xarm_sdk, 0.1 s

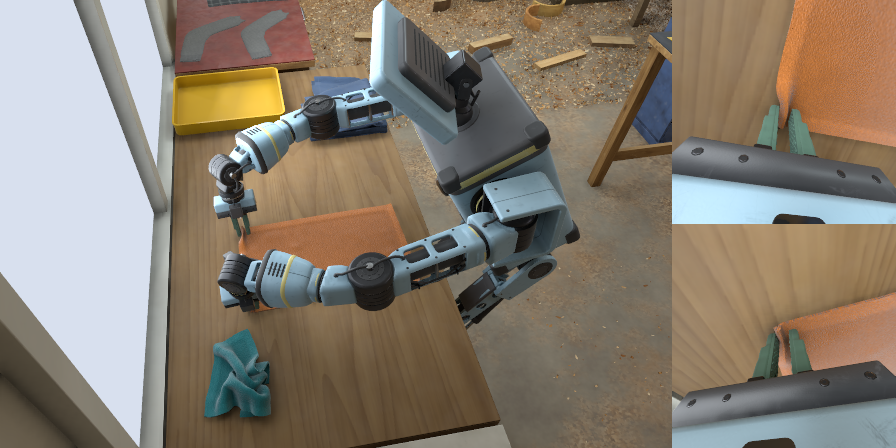R 662 -108 16, -8 21 -97, -100 -2 8, 15. L 664 151 16, -7 -21 -97, -100 -2 7, 15. Base. Camera 599 940 1198, -13 -65 -75, -98 20 0
right.set_servo_cartesian([662.2, -107.7, 15.7, 175.3, 12.0, -90.0])
right.set_gripper_position(119)
left.set_servo_cartesian([663.6, 150.8, 15.8, 175.7, -12.2, -87.7])
left.set_gripper_position(116)
base.move(0.0, 0.0, 0.0)

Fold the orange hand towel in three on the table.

right.set_servo_cartesian([659.5, -108.2, 12.2, 174.1, 12.3, -90.3])
right.set_gripper_position(80)
left.set_servo_cartesian([660.4, 151.0, 12.3, 174.5, -12.2, -87.4])
left.set_gripper_position(79)
base.move(-0.2, 0.0, 0.0)
